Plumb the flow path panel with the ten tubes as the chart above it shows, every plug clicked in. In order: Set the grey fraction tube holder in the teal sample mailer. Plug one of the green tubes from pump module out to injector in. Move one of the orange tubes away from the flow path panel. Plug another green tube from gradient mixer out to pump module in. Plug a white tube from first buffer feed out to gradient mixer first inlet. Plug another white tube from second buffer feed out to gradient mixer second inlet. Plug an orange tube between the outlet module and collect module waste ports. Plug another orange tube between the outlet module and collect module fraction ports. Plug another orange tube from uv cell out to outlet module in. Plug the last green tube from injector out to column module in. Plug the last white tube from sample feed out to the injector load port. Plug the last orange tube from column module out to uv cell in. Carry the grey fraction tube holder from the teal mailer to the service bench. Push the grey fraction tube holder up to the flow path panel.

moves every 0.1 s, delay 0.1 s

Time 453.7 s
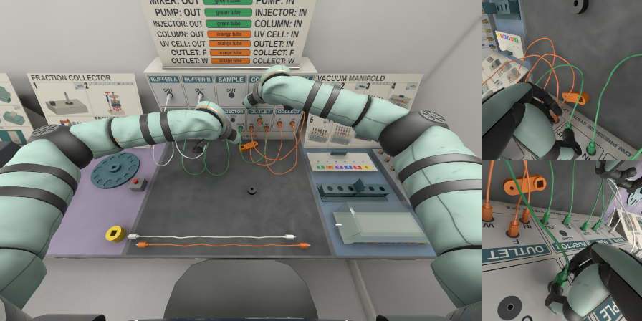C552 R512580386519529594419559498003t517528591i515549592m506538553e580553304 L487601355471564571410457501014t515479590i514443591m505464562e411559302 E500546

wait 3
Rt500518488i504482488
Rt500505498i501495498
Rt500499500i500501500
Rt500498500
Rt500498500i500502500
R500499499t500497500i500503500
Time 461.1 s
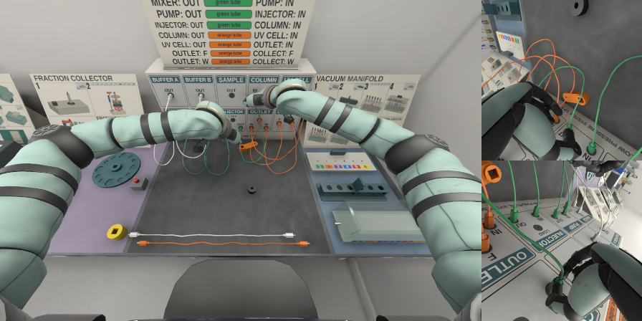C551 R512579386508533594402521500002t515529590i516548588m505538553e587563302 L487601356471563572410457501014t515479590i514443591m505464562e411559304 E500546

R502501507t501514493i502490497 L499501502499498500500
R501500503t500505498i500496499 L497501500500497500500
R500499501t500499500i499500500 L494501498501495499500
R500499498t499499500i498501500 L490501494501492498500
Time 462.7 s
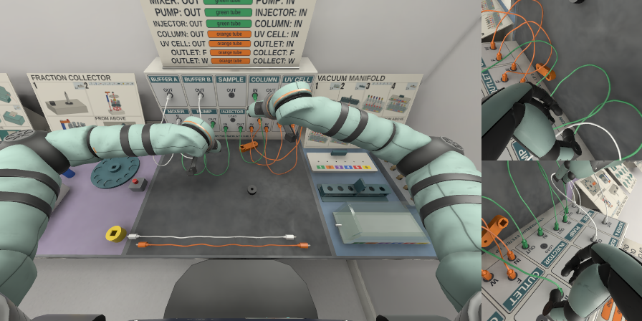C552 R518580359538557573408520533014t514521590i514558591m505537562e591562298 L464606341439569539423461450014t515479590i514443591m505464562e402558298 E500546

R509509484489515500500 L485503490500489500500
R509510483489516499500 L484504490500488500500
R510512483491517499500 L484504489501487500500
R510514482492517499500 L483505489502487501500
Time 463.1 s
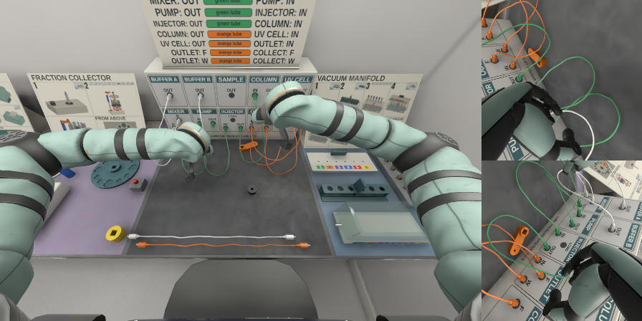C552 R522584352552566554416526548014t514521590i514558591m505537562e588561300 L458608338434569529431461439014t515479590i514443591m505464562e399558296 E500546

R511515481494517499500 L482506488502487501500
R512517480496518498500 L481507487503486500500
R512519479498518498500 L481508487505486500500
R512520479501518499500 L481508487505486500500
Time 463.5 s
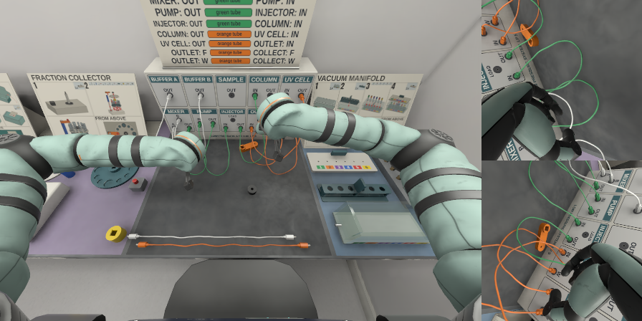C552 R529594342566568532435532568014t514521590i514558591m505537562e587560300 L448612332429568517448465422014t515479590i514443591m505464562e396559294 E500546

R513522479503518499500 L480508487505486500500
R513523478504518499500 L480509487506486500500
R513524478506518500500 L480510487507487499500
R513524478507517501500 L480510487507487499500
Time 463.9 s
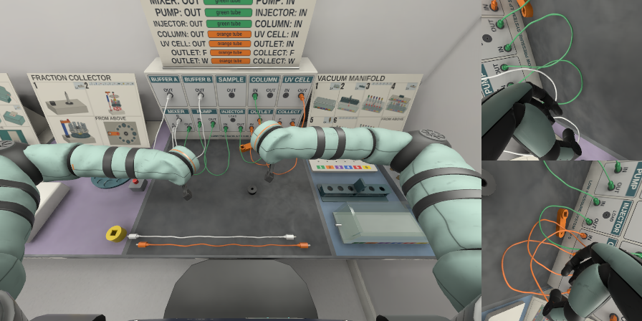C552 R534603334573566519453529584014t514521590i514558591m505537562e586561301 L440616327427568509463472411014t515479590i514443591m505464562e392561291 E500546

R513524477507517502500e495492504 L480511486506487499500
R514525477506518502500e490481507 L480511486506486499500
R515524477505518503500e488481507 L479511487505486499500
R514523477505518504500e487485506 L480510487505487499500
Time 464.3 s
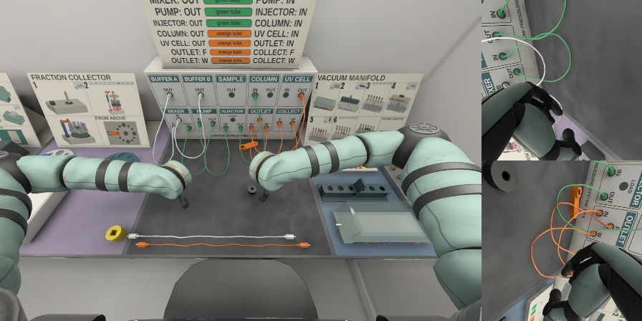C552 R541616322575566504479517596014t514521590i514558591m505537562e583555303 L430622320428569499484482403014t515479590i514443591m505464562e388563287 E500546

R513521478503517503500e487490505 L483508489504489499500
R512517481502514503500e493496503 L487506491502492499500
R509512487500510503500 L491504494501494499500
R506507492499507502500 L495502496501496499500
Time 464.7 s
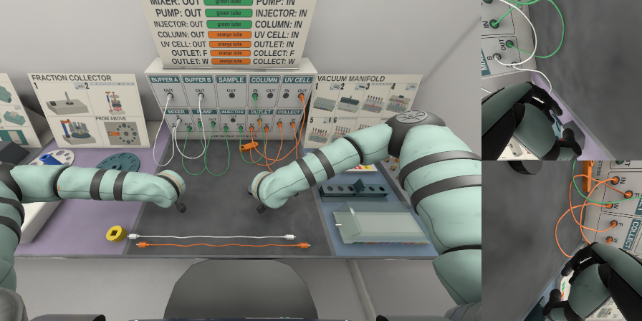C552 R546624314571570492499513599014t514521590i514558591m505537562e579553304 L424625317430570492497486401014t515479590i514443591m505464562e385564284 E500546

R503502496
R501500498
hold
hold
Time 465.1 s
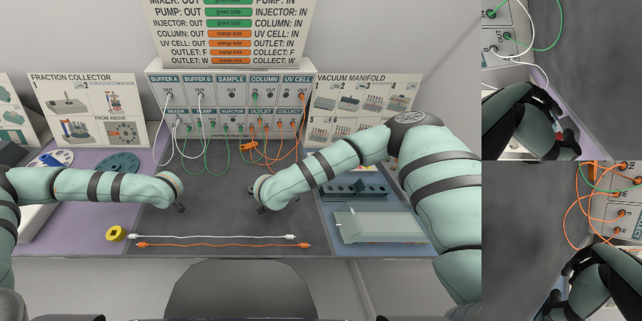C552 R546625313571570489501514599014t514521590i514558591m505537562e579553304 L423626316430571491499487401014t515479590i514443591m505464562e385564283 E500546

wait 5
B496501500
B485504500
B471508500
L500496493 B458511501
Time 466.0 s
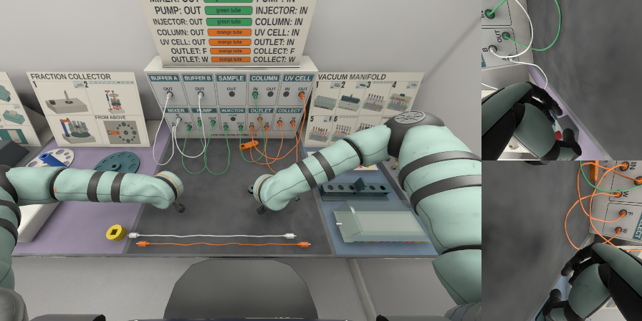C552 R546626312570570489501515599014t514521590i514558591m505537562e578552301 L423626314430571491499486401014t515479590i514443591m505464562e384564280 E500546

L499496492 B450513501
B449513501
B454512501
B464510500
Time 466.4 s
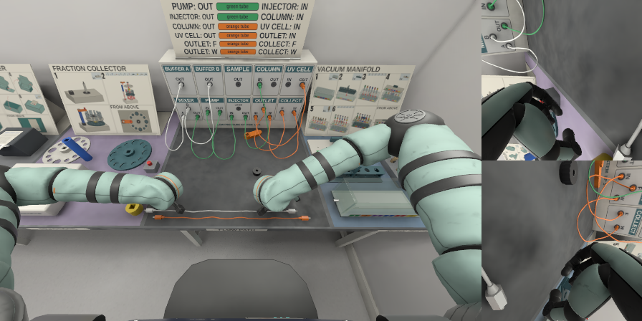C551 R547624314571570490501513599014t514521590i514558591m505537562e579553304 L423625316430571492498487401014t515479590i514443591m505464562e385564283 E500546

B477506500
hold
hold
hold
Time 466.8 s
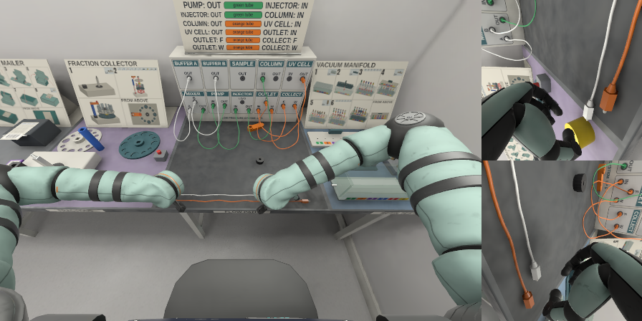C552 R547625314571570489501514599014t514521590i514558591m505537562e580554305 L423626317430571492498487401014t515479590i514443591m505464562e385565284 E500546

hold
hold
hold
hold
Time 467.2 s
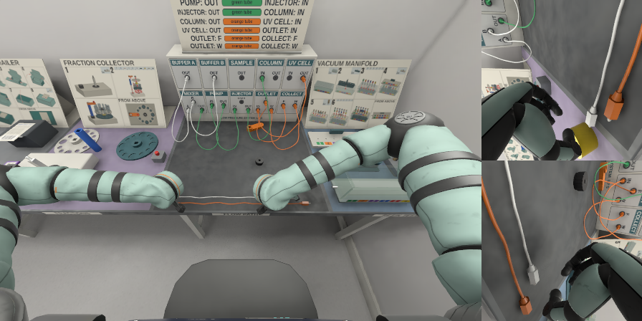C552 R546625313571570489501514599014t514521590i514558591m505537562e579553304 L423626316430571492499487401014t515479590i514443591m505464562e385564283 E500546

hold
hold
hold
R500503499 L501502497
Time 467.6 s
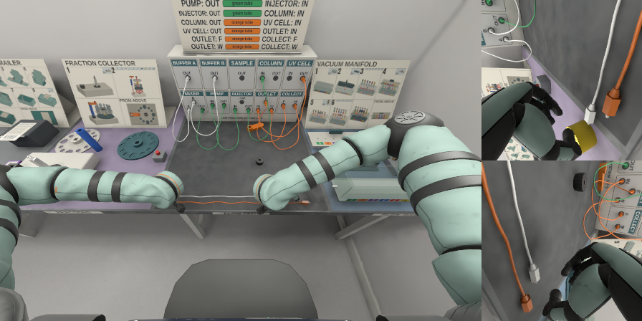C552 R546625313571570489501514599014t514521590i514558591m505537562e579553304 L423626316430571491499487401014t515479590i514443591m505464562e385564283 E500546

R500507498 L501507496
R499513499501500500500 L502512496500500501500
R499517500 L503515496
R500515500 L502514497
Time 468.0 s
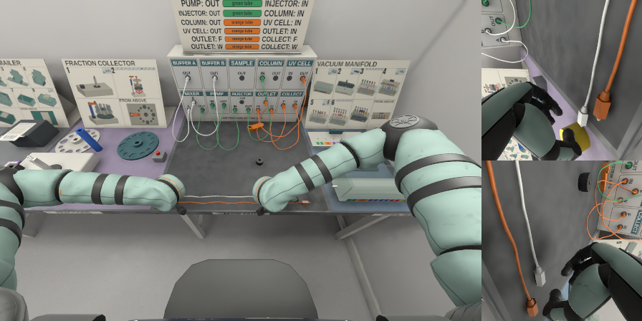C552 R546630314571570490502513599014t514521590i514558591m505537562e578558304 L424630315429570491499487401014t515479590i514443591m505464562e386568284 E500546

R501511500 L501511498
R500507499 L501507498501500500500
R500504499 L501504498
R500502499
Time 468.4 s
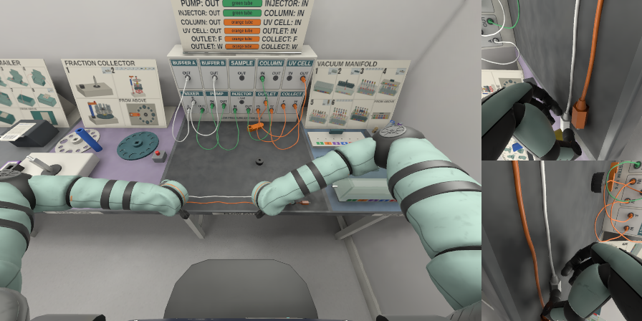C552 R546635314571570490501513599014t514521590i514558591m505537562e578562304 L424635315429570492499487401014t515479590i514443591m505464562e387571283 E500546

L500500499t500500501
hold
Ri500500501 Li500499501
Rt500502501i500498501 Lt500497500i500502501
Rt501505501i501496501 Lt500495500i500504501
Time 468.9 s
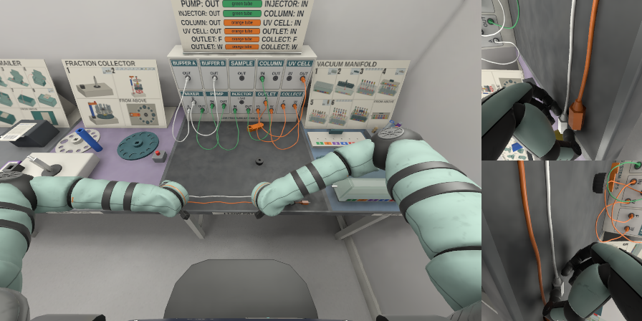C552 R546635314571570490501513599013t514521590i514557591m505537562e578562304 L424635315429570492499488401013t515479591i514443591m505464562e387571283 E500546

Rt501504500i501495500 Lt500495500
Rt500503500i500495500 Li500505501
Rt500497499i501495500 Li501505500
Rt500497500i501495500 Lt500498499i501505500
